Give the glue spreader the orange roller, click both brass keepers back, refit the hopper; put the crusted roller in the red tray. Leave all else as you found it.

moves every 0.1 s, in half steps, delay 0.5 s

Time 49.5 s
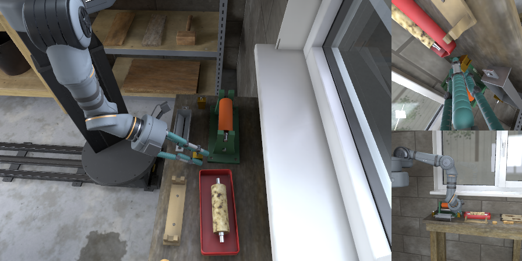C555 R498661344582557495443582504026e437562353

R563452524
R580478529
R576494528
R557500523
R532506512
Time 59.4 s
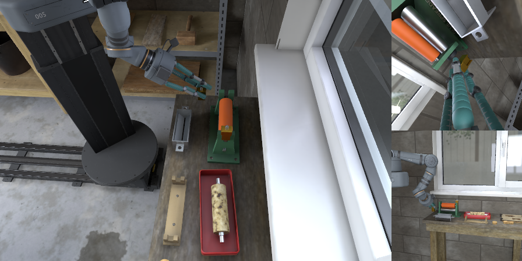C555 R501651401582556493444583504026e451558385

R572492461
R556500470
R530506483
R509510494
hold
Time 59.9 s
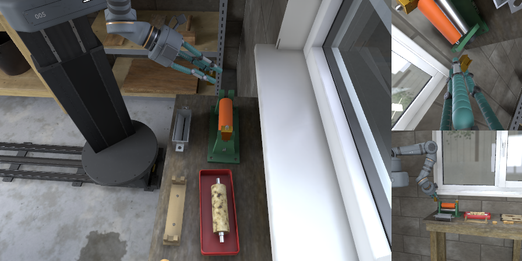C555 R511632397583556494444583504026e457535387

hold
hold
R500500500
hold
hold
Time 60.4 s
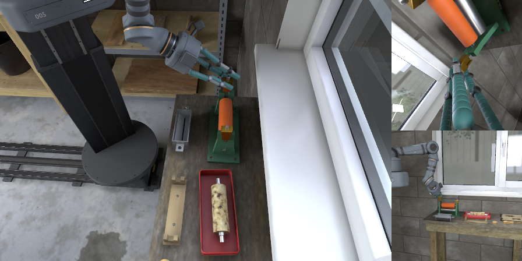C555 R521633391583556494445583504026e465534389

hold
R498506500498500498500
R498512500
R498514500498500498500
R498516500
R500516500
R500518500
R498516500
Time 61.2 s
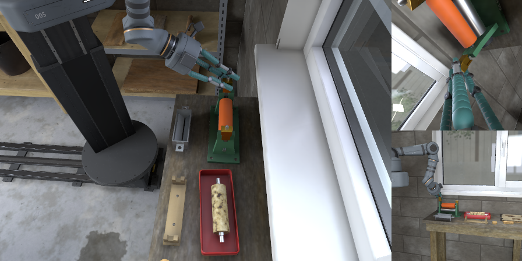C555 R521634391583555493445584504026e465535389

R498514500
R498510500
R498508500
hold
hold
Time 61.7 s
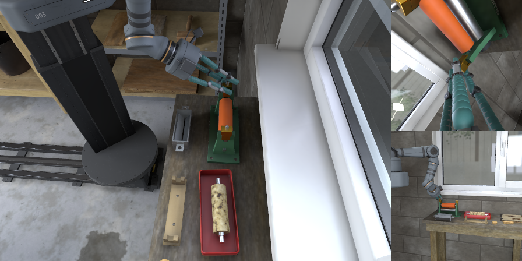C555 R521639391584554493446584503026e465541388

R500510500
R500516502
R500522502
R500526502
R500528502
R500530502
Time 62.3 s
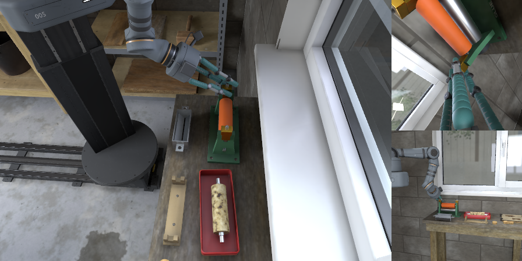C555 R521641391584554493446584503026e466543388

hold
hold
R500524502
R500516502
R500508502
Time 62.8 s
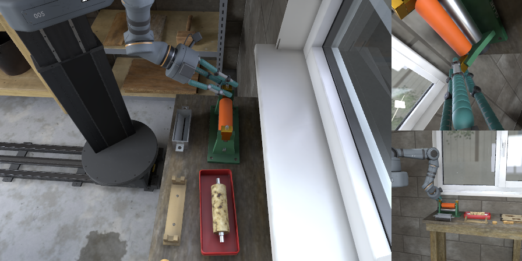C555 R521641391585552493448586503026e465545387

R500500502
R500498502
R500494502
hold
hold
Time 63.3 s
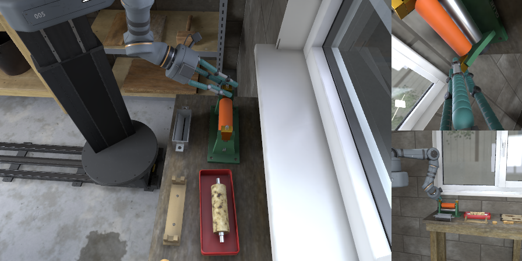C555 R521641391585552494448586503026e465545387

R498494502500500498517
hold
hold
hold
hold
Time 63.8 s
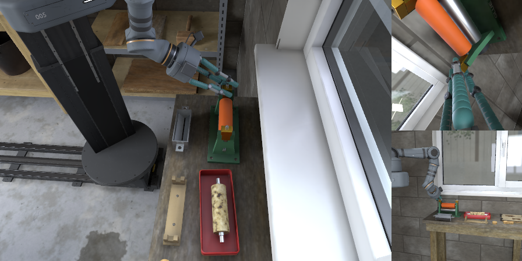C555 R521641391583555494445584503026e466543388

hold
hold
R500500500
hold
hold
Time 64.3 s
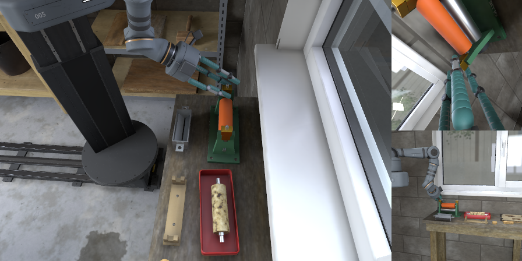C555 R521640391584554494446584503043e465542387

R492492500
R480482500
R463470501
R451466501500500502500
R450478495501500506500
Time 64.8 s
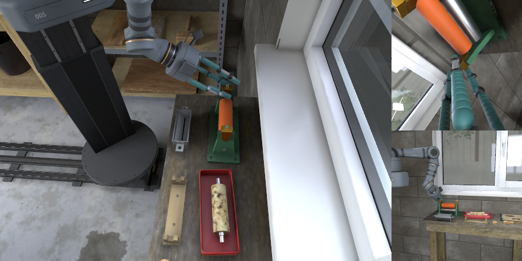C555 R521640391584554494446584504043e465543387

R452502487502500511540
R442526475503500519540
R429542464501500525540
R420550461503500529540
R416552460504500531538
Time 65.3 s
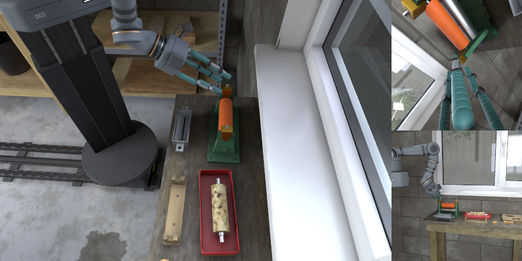C555 R512634392583555493445583503043e459537385

R416550460504500531500
R418550460502500531500
R431542465503500527500
R446532474502500523500
R464522483501500516500
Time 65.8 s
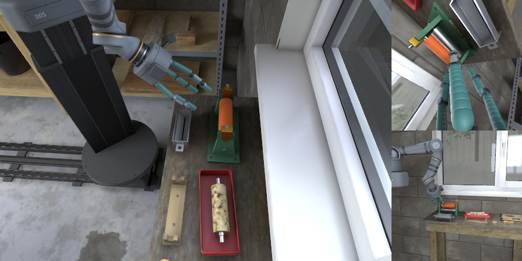C555 R494643383570571494429571505071e448534374

R481512490
R493504497499500504500
hold
hold
hold
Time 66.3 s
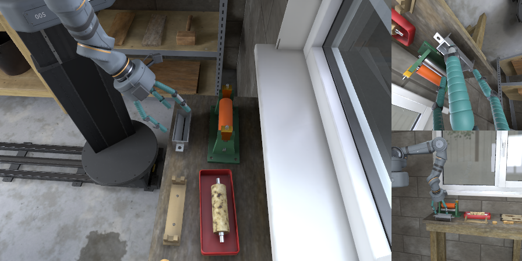C555 R475654375552585497415552506096e439533364

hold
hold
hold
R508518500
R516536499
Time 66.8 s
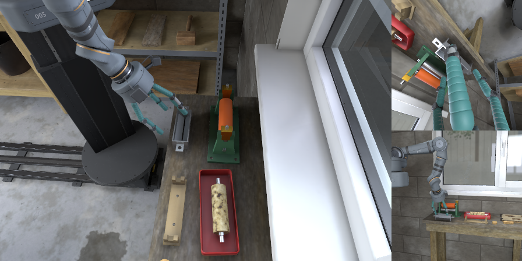C555 R474655374550586497414550506096e439533364

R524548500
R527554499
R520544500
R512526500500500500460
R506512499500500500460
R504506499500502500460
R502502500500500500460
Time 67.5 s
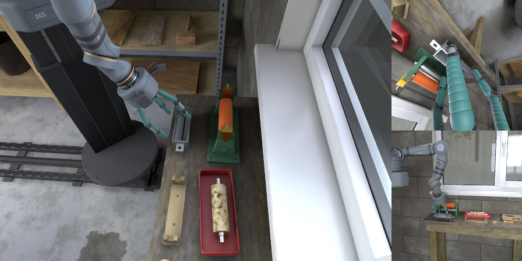C555 R477661374550586497414550506096e443540364

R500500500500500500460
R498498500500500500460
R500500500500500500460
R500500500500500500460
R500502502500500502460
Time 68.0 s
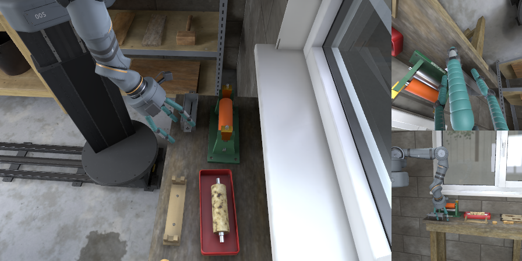C555 R481668373550586497414550507080e447547364

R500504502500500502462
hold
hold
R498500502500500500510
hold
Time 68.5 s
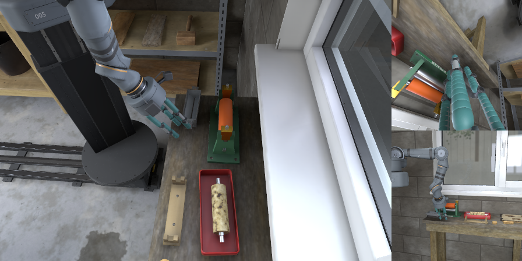C555 R481668373551586497414551507038e447547364

R498498502
R496494499
R494488499
R492484499
R487478502
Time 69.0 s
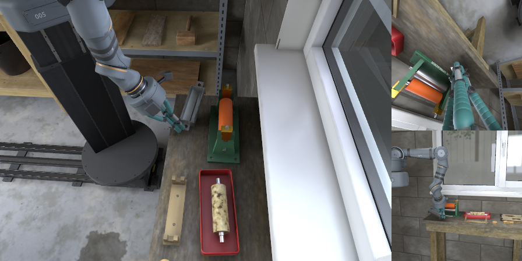C555 R480668374550586496414551506003e447547365

R484472501
R482468501
R482468501
R490480500
hold
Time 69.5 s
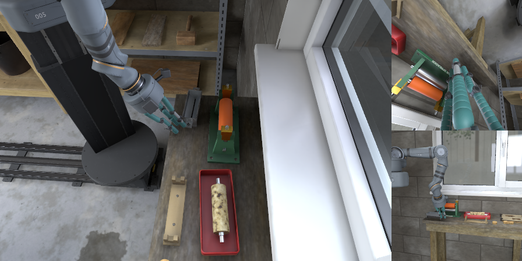C555 R479665374550586496414550507023e445544365

R500502500
hold
hold
hold
R504496513500500500540
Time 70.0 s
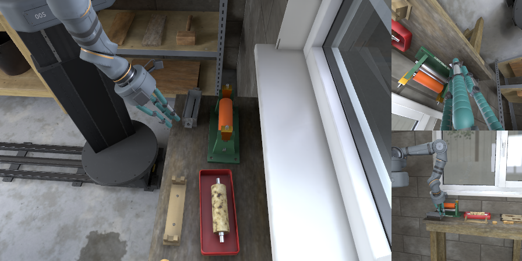C555 R475658374550586496414550506023e440536364

R508492532500502500540
R517488560500506500540
R525486582500508500540
R525492586500508502540
R521498575500506500540
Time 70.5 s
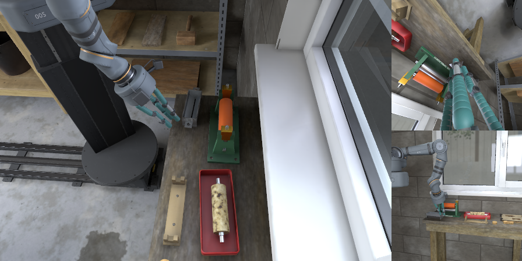C555 R475658374550586496414550506023e440537364

R515502550500504500540
R507502526502502500534
R504500511
hold
R500500500
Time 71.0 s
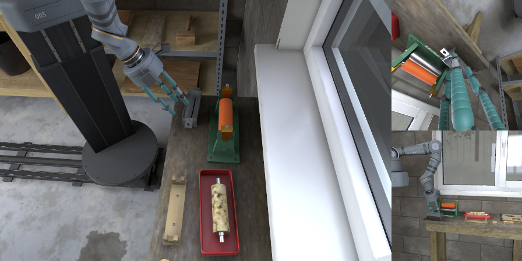C555 R479655390550587494414550511053e450536377

hold
hold
hold
hold
R509516498
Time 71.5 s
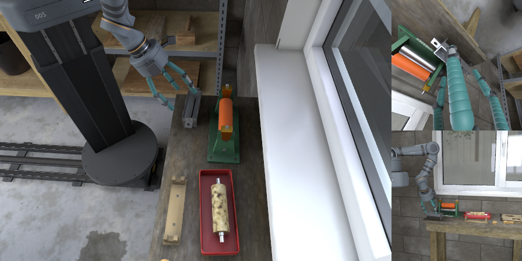C555 R481655398549587493414550513096e455537384

R517532495
R525546495
R527552495
R523542496
R515524497498502500460
R506512499498502500460
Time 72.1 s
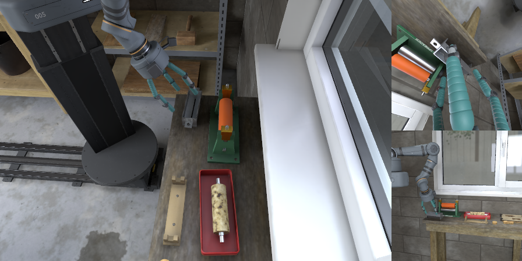C555 R483658397550587493414550513096e456538383

R502506500500500500460
R500502498500500500460
R500500498500500500460
R500500500500500500490
R500500500500500500490
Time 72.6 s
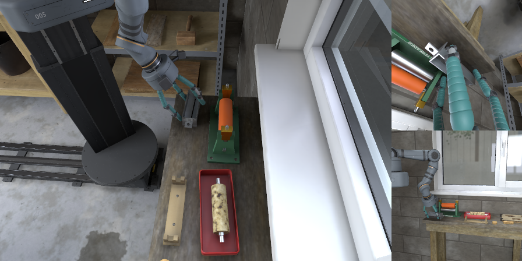C555 R488668396549587493414550513092e462548385

R500500500500500500490
hold
hold
R500486500
R498466498
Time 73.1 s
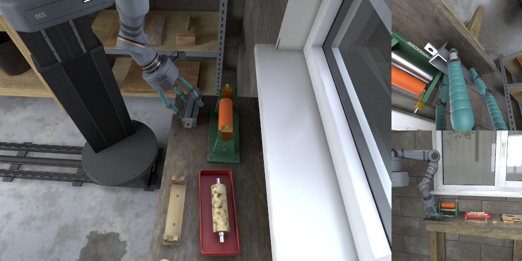C555 R488668396550587493414550513075e463549385

R498436489500496500500
R494414477500494498500
R490406455500494498500
R489410437500494498500
R493414428500494498500e450406485
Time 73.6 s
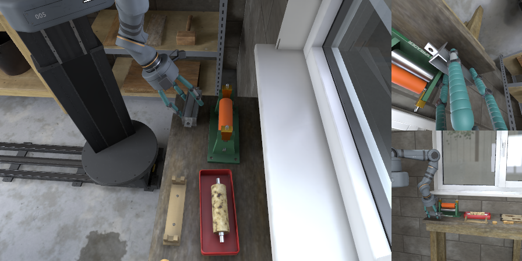C555 R488666396550587493414550513075e463548385

R503420427499496496500
R530436438498496498500
R564454453
R593476471
R604490487498500498500
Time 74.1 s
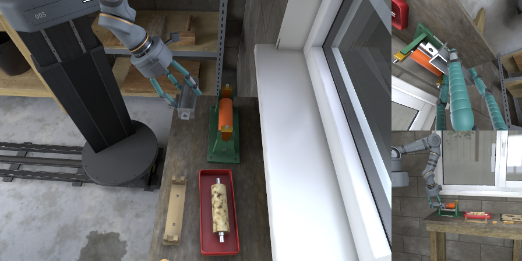C555 R486644385550586495414550509075e455524380

R594496495
R572498497
R543504496
R519510497
R504508501
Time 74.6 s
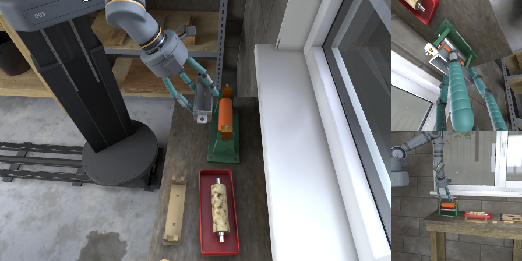C555 R501631373551586497414551507075e458509381

hold
hold
hold
hold
hold
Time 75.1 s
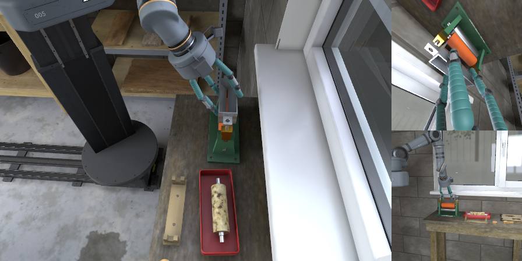C555 R515632372551586496414551506075e468511385

hold
R498506498
R498514498
R498520498498500498500
R500520498
R500520500
R500518500
R500516500
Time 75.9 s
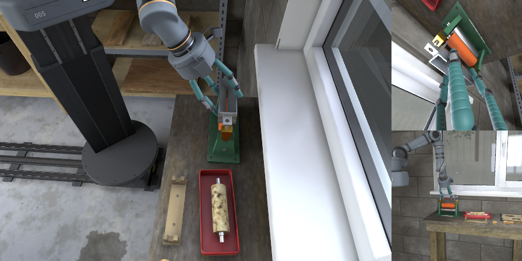C555 R515633372551586496415552506075e468512385

R498514502
hold
hold
R498502500500500502517
hold
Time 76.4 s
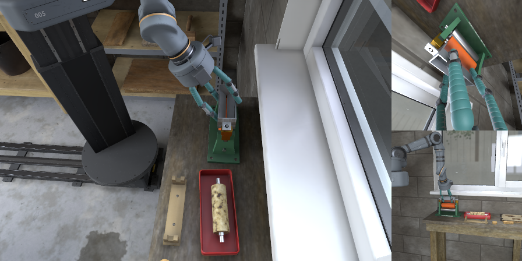C555 R515639371552585496415553506075e469518383

hold
hold
hold
hold
R500498500
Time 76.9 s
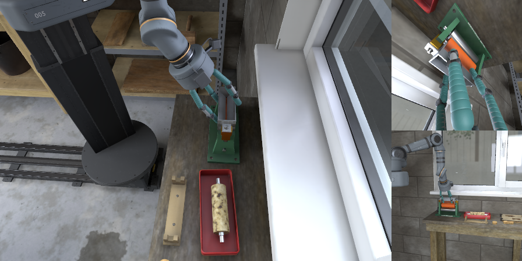C555 R515641372552585496415552506077e470520383

R494490501
R486476501
R469454502500500498500
R453438503500500492518
R436434502499500482500
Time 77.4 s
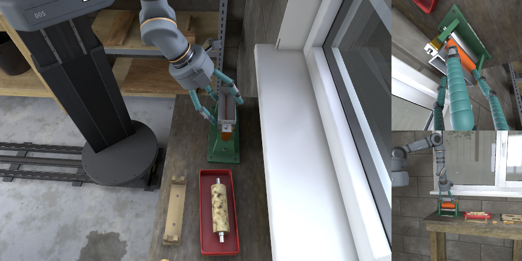C555 R515641371552585496415552506092e470520383

R426438504501498474500
R432448504501498472500
R447460502500500476500
R467476502501500484500
R483488503500500492500
